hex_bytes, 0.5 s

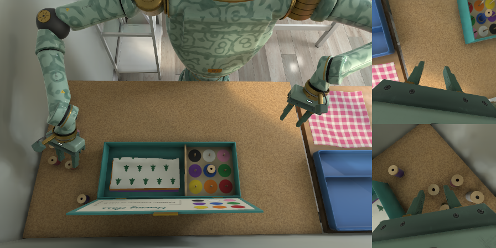R -396 785 167, -22 85 -48, -91 -1 41, 48. L 389 699 298, -17 93 -34, -91 -1 42, 48. Base. Camera 842, 3 93 37, 100 -3 0

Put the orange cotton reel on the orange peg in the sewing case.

7CD80190C8008008009018008008008008008008FA800800800
